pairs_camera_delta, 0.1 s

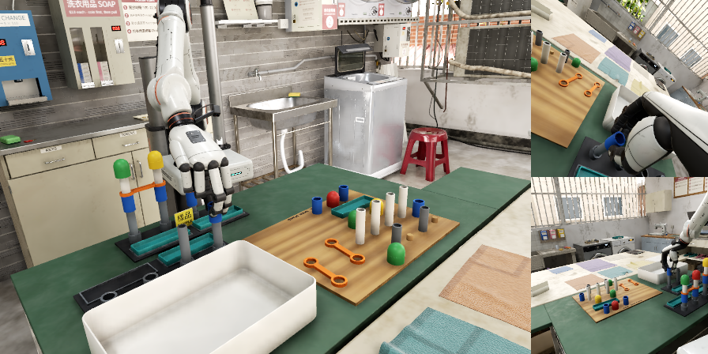R -121 67 892, 7 96 29, 56 20 -80, 21, tips 21 45 176, 34 87 178, 8 86 177, -15 61 80, -31 59 72. Base. Camera 1317, -6 -94 -34

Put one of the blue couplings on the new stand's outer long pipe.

position x=+0 y=+0 z=+1 rotation rx=+0.0 ry=-0.1 rz=+0.0 grip=+1 thumb thumb_x=+0 thumb_y=-1 thumb_z=+0 index index_x=+0 index_y=+1 index_z=+0 middle middle_x=+0 middle_y=+1 middle_z=+0 ring ring_x=+0 ring_y=+0 ring_z=+0 little little_x=+1 little_y=-1 little_z=+0 | base forward=+0 left=+0 turn_left=+0.0
